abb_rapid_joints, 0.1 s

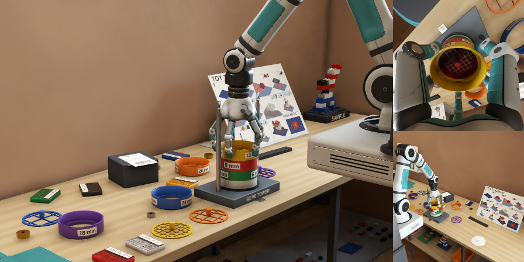R joints -11 17 125 0 38 12, 476 82 139, 0 0 -100, 100 -1 0, 106, tips 0 -62 147, 58 -19 147, 35 49 147, -36 49 147, -59 -19 147. Torso joints 653. Base. Camera -638 1494 646, 65 -72 -25, -74 -67 0
MoveAbsJ [-11.2,17.3,124.6,-0.3,38.0,11.9], vmax, fine, tool0;
g_MoveTo 106.2;
Set_thumb [0.0,-62.5,146.7];
Set_index [58.1,-19.3,146.6];
Set_middle [35.1,48.8,146.5];
Set_ring [-36.0,48.8,146.7];
Set_little [-59.0,-19.3,146.5];
Set_torso [653.2];
Set_base [0.0,0.0,0.0];

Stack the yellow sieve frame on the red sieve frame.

MoveAbsJ [-11.2,17.7,124.6,-0.3,37.6,11.9], vmax, fine, tool0;
g_MoveTo 91.2;
Set_thumb [0.0,-52.0,145.9];
Set_index [42.1,-14.8,145.5];
Set_middle [26.9,35.8,145.4];
Set_ring [-28.0,35.8,145.7];
Set_little [-42.8,-14.2,144.7];
Set_base [-0.1,0.0,0.0];
